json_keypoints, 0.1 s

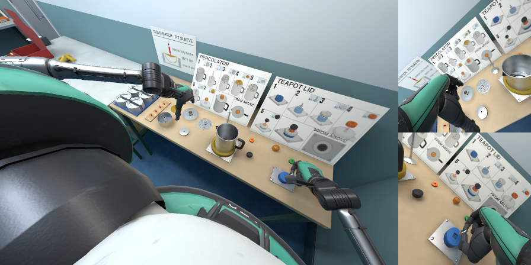R 420 -207 863, 10 2 -99, 98 15 10, 0, tips 17 36 106, 19 52 108, 7 44 68, -10 42 60, -21 40 54. L 386 296 1032, 1 0 -100, -100 1 -1, 70, tips 15 12 123, 15 -103 125, 6 -44 74, -10 -40 66, -21 -39 60. Base. Head 31 54. Camera 69 38 1433, 49 30 -82, 51 -86 -1
{"right": {"points": [407.7, -208.9, 982.2, 409.8, -208.3, 861.8, 429.5, -205.3, 863.8], "thumb": [17.5, 35.9, 106.0], "index": [19.0, 52.5, 107.8], "middle": [6.5, 44.2, 67.5], "ring": [-9.8, 41.7, 59.8], "little": [-21.4, 40.1, 54.4]}, "left": {"points": [384.4, 295.8, 1152.1, 340.6, 296.4, 1031.6, 431.1, 295.7, 1032.6], "thumb": [15.0, 12.2, 123.0], "index": [15.4, -102.7, 124.7], "middle": [5.7, -43.8, 74.4], "ring": [-9.8, -40.2, 66.0], "little": [-21.5, -38.7, 60.0]}, "base": [0.0, 0.0, 0.000], "head": [0.538, 0.947]}

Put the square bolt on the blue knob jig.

{"right": {"points": [407.3, -207.1, 970.1, 409.1, -206.4, 849.7, 428.8, -203.4, 851.7], "thumb": [17.8, 38.6, 104.9], "index": [19.3, 50.1, 106.4], "middle": [6.5, 44.3, 67.5], "ring": [-9.9, 41.9, 59.5], "little": [-20.7, 40.1, 54.8]}, "left": {"points": [384.8, 295.5, 1152.1, 341.1, 296.1, 1031.5, 431.3, 295.5, 1032.6], "thumb": [15.0, 12.3, 123.2], "index": [15.1, -105.9, 123.3], "middle": [5.7, -43.8, 74.3], "ring": [-9.9, -39.9, 66.2], "little": [-21.4, -38.7, 59.6]}}
